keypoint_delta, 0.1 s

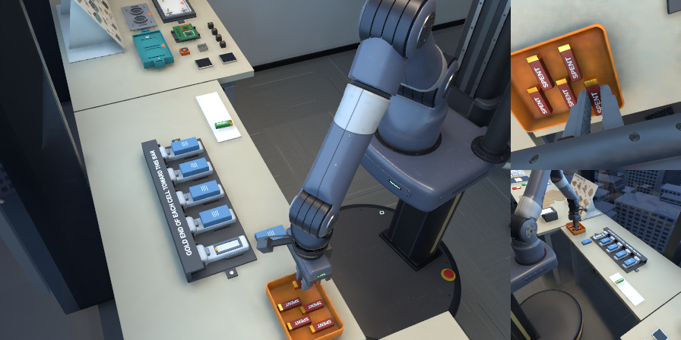R 104 881 524, 0 100 1, -36 0 93, 15. Base. Camera 933, 0 73 69, 100 0 0

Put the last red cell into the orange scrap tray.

R500519499498499506501499496 B500500500
